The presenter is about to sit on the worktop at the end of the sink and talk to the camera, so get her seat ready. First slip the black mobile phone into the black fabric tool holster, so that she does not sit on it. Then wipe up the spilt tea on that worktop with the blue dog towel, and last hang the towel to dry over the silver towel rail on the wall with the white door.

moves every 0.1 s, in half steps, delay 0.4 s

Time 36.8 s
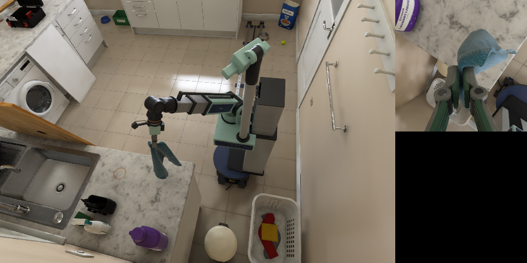C558 R417740381479590462471531590004e445705414

hold
hold
hold
hold
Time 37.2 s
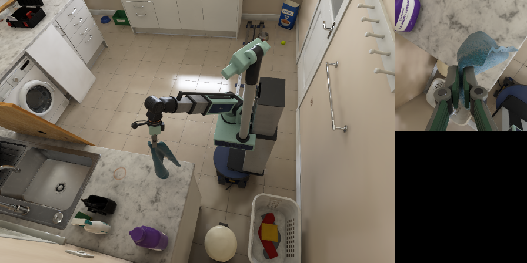C558 R417740381479590462471531590004e445705414

hold
hold
hold
hold
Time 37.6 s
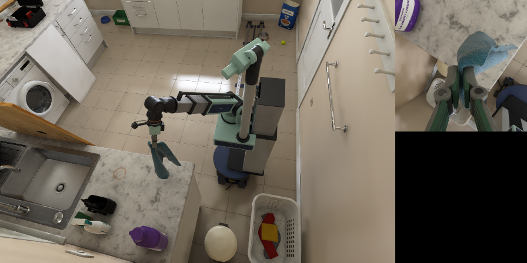C558 R417740381479590462471531590004e445705414

hold
hold
B500499501
B500496504
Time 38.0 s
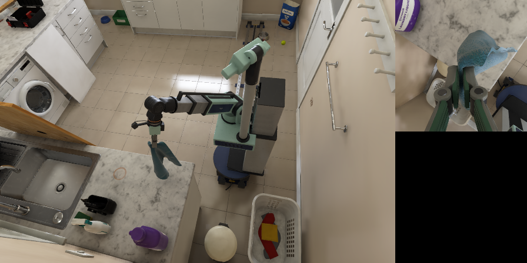C558 R417740381479590462471531590004e445705414

B500491510
B500485517
B500480523
B499474529
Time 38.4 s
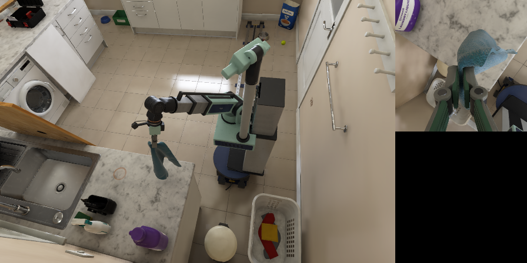C558 R417740381479590462471531590004e445705414

B498469535
B498464541
B497459546
B494453550
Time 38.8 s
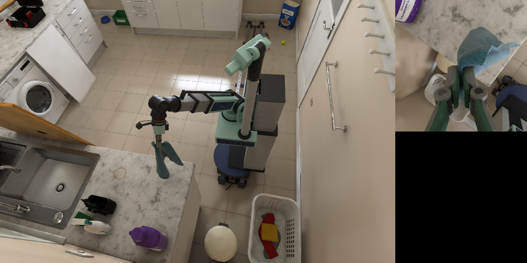C558 R424740381481590461466531589004e449705416

B491448554
R501498503497498501500 B489444559
B486441563
B482438566
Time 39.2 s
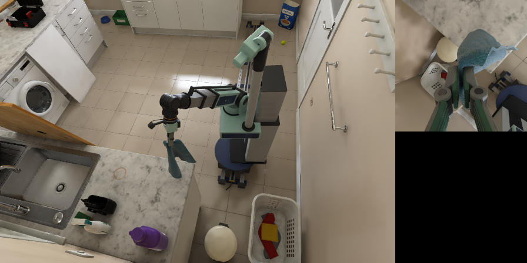C558 R441741383486590459455531584004e460705420

B478435568
B473434570
B469434572
R503500499 B466434573
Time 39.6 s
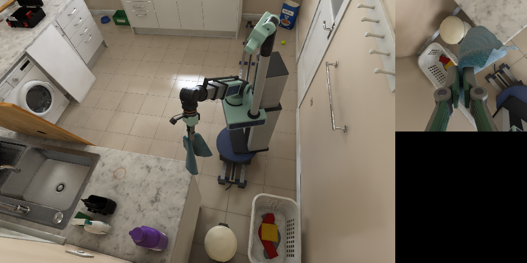C558 R469740391493590457441531574004e480705430

B461435573
B457437573
B455440573
B454444571
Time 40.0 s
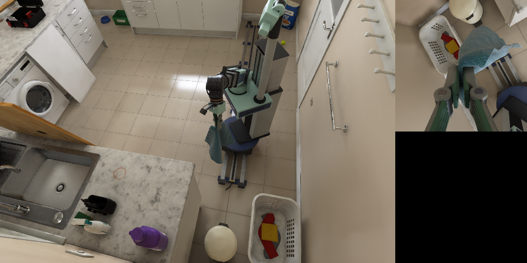C558 R505740406502590456427531560004e506705447

B452449569
B452454567
B452459565
B453464562
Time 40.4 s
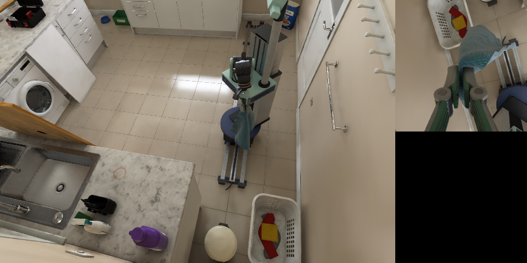C558 R539740426510590457417531545004e536705470

B456468558
B459473553
B461478548
B465481544
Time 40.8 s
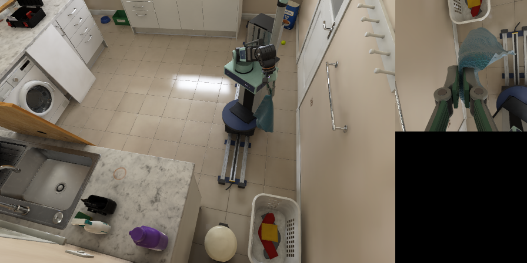C558 R581740456520590460409532526004e565705495

B469484539
B474488533
B479491527
B484494521
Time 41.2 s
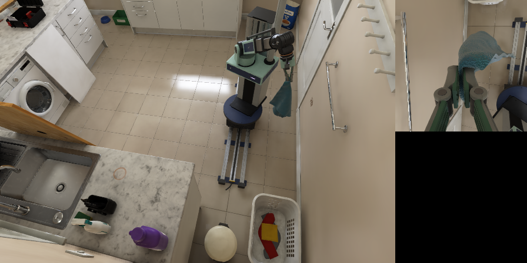C558 R606740477525590463406532513004e588705517

B488496515
B493498509
hold
R498500499502498501500
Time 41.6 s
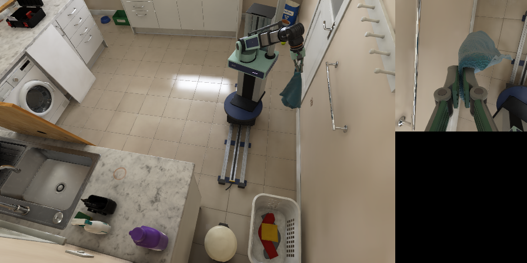C558 R624740493529590466405532504004e602705531

R498500499
hold
hold
hold
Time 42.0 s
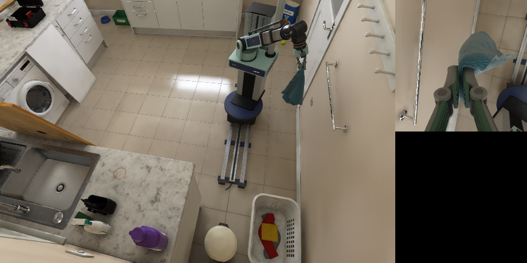C558 R629740498530590467405532501004e606705535

hold
hold
hold
hold
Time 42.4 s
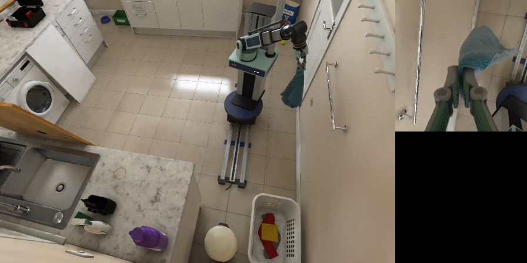C558 R629740498530590468405531501004e606705535

hold
hold
hold
hold
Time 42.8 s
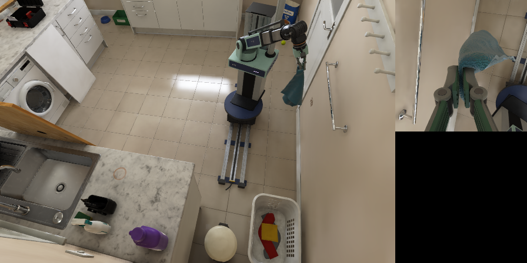C558 R629740498530590468405531500004e606705535

hold
hold
hold
hold
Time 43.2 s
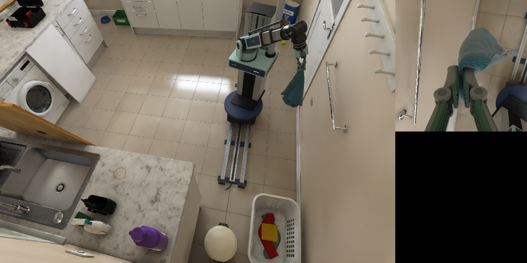C558 R629740498530590468405531500004e606705535

hold
hold
hold
hold
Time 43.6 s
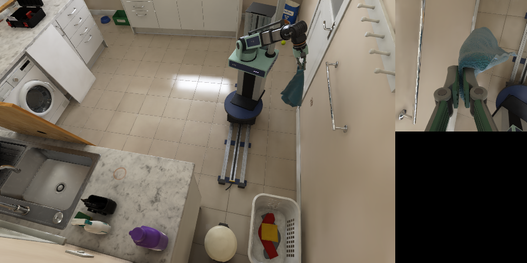C558 R629740498530590468405531500004e606705535

hold
hold
hold
hold
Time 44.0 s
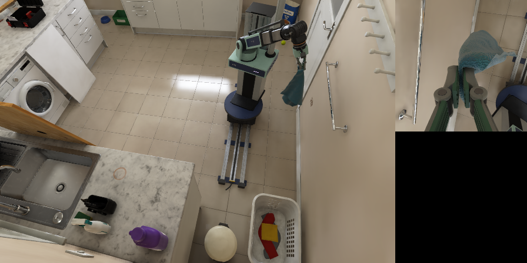C558 R629740498530590468405531500004e606705535

hold
hold
hold
hold
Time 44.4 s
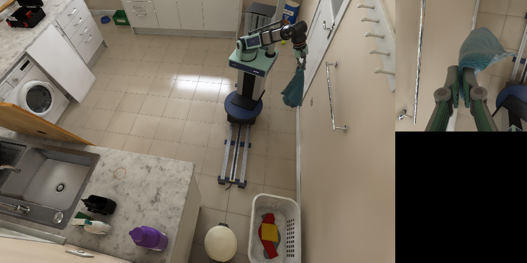C558 R629740498530590468405531500004e606705535

hold
hold
hold
hold
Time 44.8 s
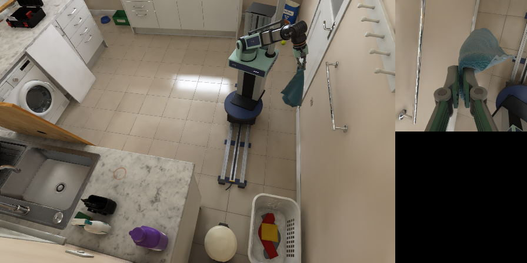C558 R629740498530590468405531500004e606705535

hold
hold
R509494500500500496500
R522488501500498489500
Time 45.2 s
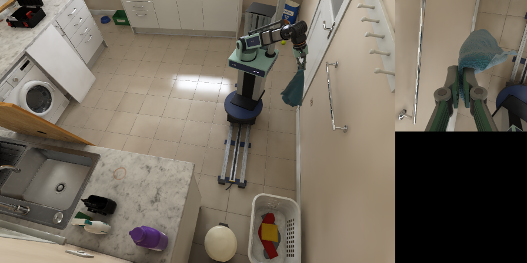C558 R629740498530590468405531500004e606705535

R543476502504498477500
R563466502506498468500
R578458502506498459500
R588452505505498454500
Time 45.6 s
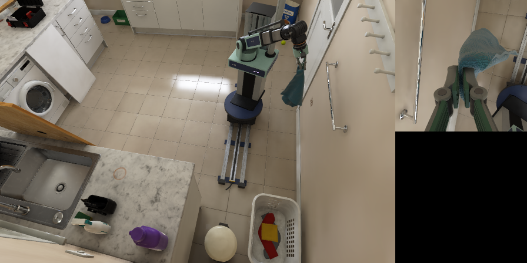C558 R629740498530590468405532501004e606705535

R592450505507496451500
R592448505507496451500
R593448503507498451500
R592448505505498450500
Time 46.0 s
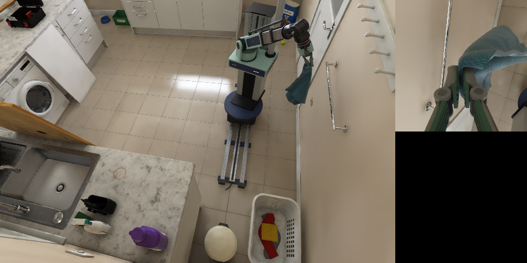C558 R640734498547584471413549501004e607703533

R592448505506498448500
R592446505506498448500
R591446504507498451500
R591450504506498452500
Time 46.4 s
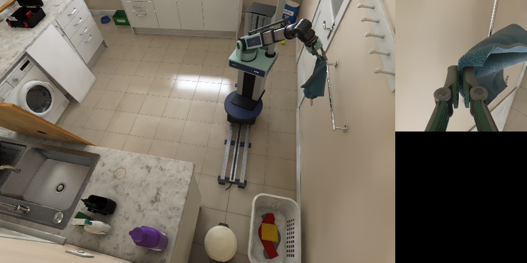C558 R656726499568569475430571502004e610702532

R588458500506498459500
R583466496503498464500
R576476493502498477500
R571486488500500485500
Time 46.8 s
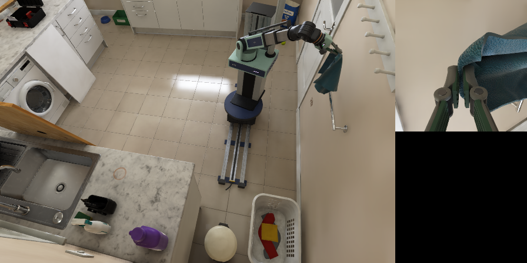C558 R672717500585547478453588505004e615705531

R569492488500500491500
R568496487499500493500
R563502487
R554510487500500496500
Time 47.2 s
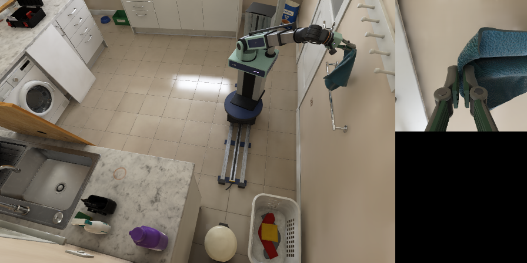C558 R686711499593531480469595506004e623708529

R542524490501500498500
R527538495499500502500
R514554498500500504500
R507568499501500507500
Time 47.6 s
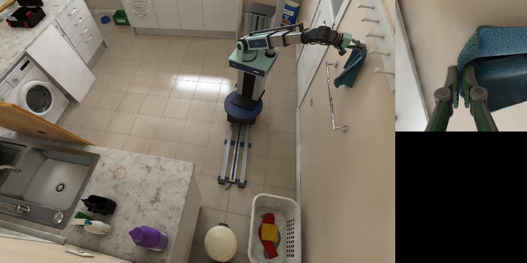C558 R697711497594528480473596506004e632708527

R503582499503502512500
R500596500505502518500
R500606500505500522500
R500612500504500524500
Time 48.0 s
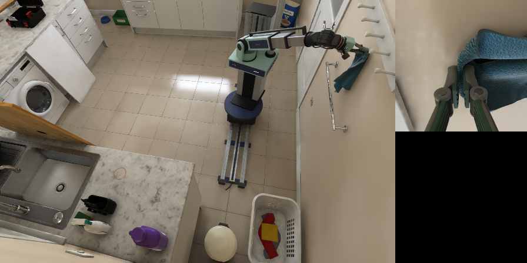C558 R702718496593529480472596506004e638713525

R500616500506500525500
R500618500506500525500
R500618500505500527500
R501618498505500527500
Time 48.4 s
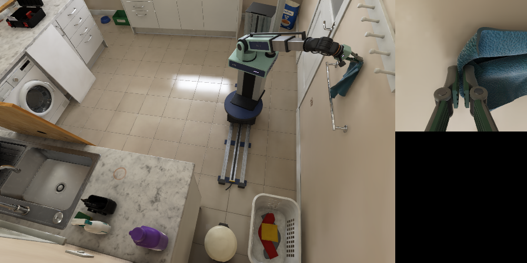C558 R702734496590539480462592508004e639722526

R502612501505500527500
R502602501504500524500
R500580500504500520500
R500554500503500512500
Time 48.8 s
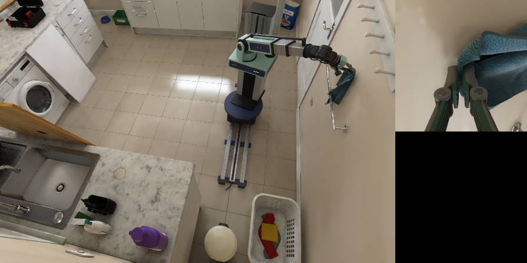C558 R703754495584552482450586511004e642733525

R498530499
hold
hold
R500500500501500503500
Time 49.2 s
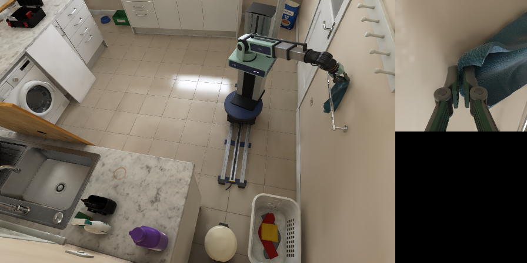C558 R703771495576562483439578513004e646743525

hold
hold
hold
hold
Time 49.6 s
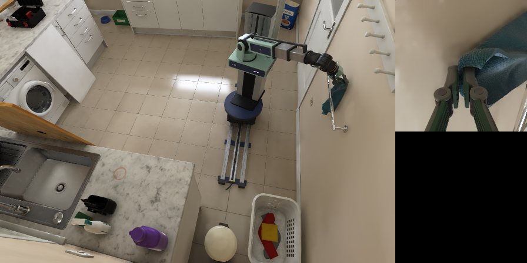C558 R703773495575564484438577514004e646745524

hold
hold
hold
hold
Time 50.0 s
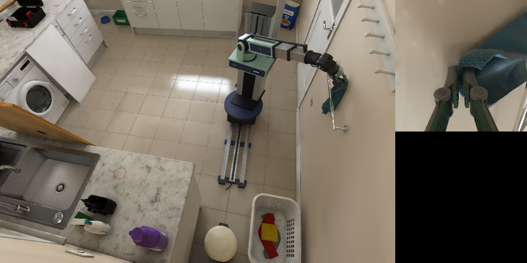C558 R703773495575564484437577514004e647745524

hold
hold
hold
hold
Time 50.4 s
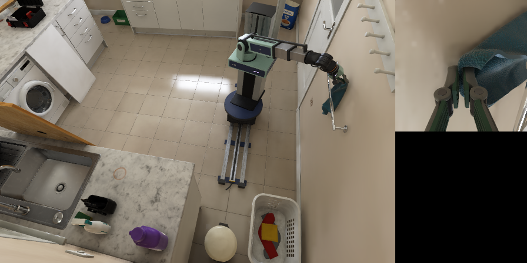C558 R703773495575564484437577514004e647745524

hold
hold
hold
hold
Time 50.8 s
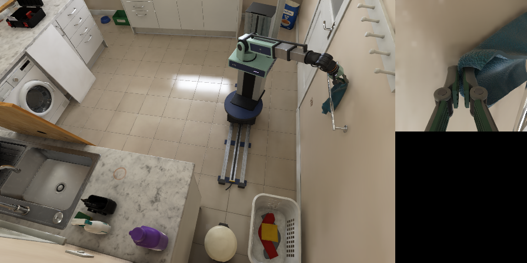C558 R703773495575564484437577514004e647745524

hold
hold
hold
hold
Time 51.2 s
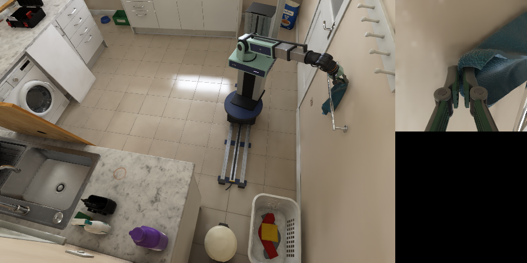C558 R703773495575564484437577514004e647745524

hold
hold
hold
hold
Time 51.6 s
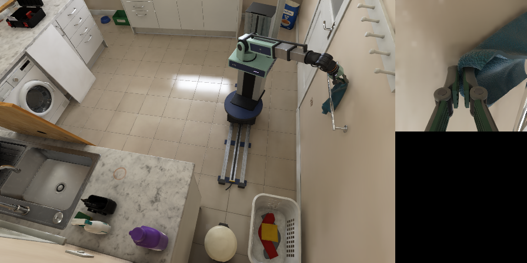C558 R703773495575564484437577514004e647745524

hold
R490500502
R478500505
R456502511499502502500
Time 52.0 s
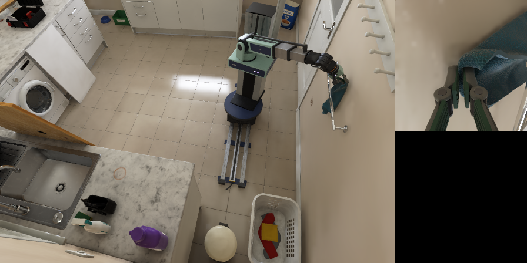C558 R703773495575564484437577514004e647745524

R436504515
R417510517
R409516520
R405526521
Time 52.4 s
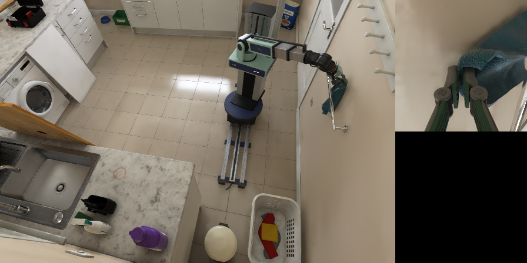C558 R701773496575564484437577514004e646745524

R409536522
R414548520
R422558517
R432570515
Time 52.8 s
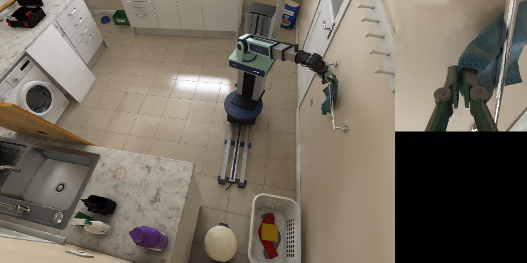C558 R687775499575564483437577514004e634746528

R442580511
R456592509
R468596507
R485598504
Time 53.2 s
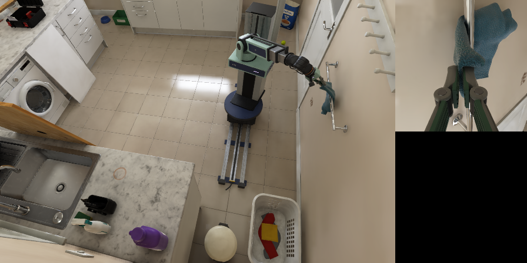C558 R673783502575564483437577514004e621753533

R497598501
R513596495
R525590494
R534580493
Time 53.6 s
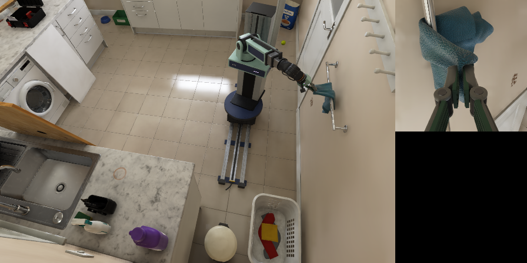C558 R666797504575564483437577514004e614766536

R538568493
R542558490
R543550489
R542542490
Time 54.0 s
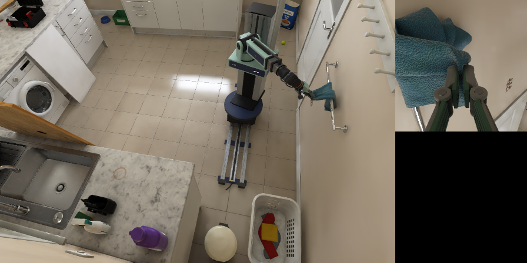C558 R668815503575564483437577514004e614779536

R538538493
R529528494
R520520496
R512510497
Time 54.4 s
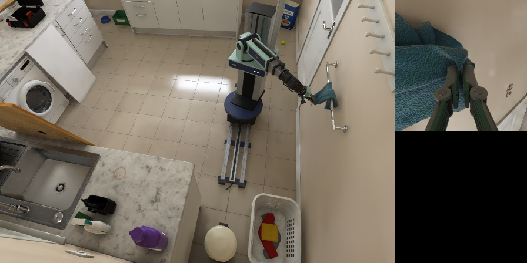C558 R675825501575564483437576514004e620788534

hold
hold
hold
hold
